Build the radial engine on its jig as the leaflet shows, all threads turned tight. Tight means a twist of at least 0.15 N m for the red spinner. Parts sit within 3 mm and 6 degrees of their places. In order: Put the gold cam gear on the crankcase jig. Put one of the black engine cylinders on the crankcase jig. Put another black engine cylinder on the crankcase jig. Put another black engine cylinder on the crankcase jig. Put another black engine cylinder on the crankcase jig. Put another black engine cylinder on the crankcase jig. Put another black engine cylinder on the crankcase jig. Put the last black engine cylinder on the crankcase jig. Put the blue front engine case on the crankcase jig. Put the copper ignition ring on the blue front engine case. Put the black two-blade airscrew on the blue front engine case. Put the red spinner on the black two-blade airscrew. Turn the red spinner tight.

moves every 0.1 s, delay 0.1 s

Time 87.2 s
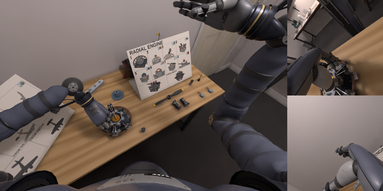C554 R525525332401495488488495599096t515488623i521606624m504606625r487607622l472604602e576608294 L453636305512599511434500575029t515475624i524432625m506431626r490459562l478461556e378589267 E500554

L500499500r500500502
Lr500500502l501500502
Lr500500502
Rr500499500
Ri501500500m501500500r500480501l501492504 Ll500500501
Ri502500500m502500500r501448487l503463506
Rr502437457l507439486
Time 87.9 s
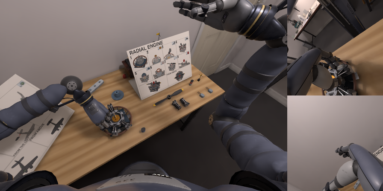C554 R525525332401495488488495599096t515488623i522606624m504606625r487595623l472600605e576608294 L453636305512599511434500575029t515475624i524432625m506431626r490459566l479461559e378589267 E500554

Ri502500500r502457447l507445457
Rr502485460l505472453
Rr501498486l501496471
Rr500500498l500500493
R501502501500501499500t500504501i500493501m500496500r500500497l500501497
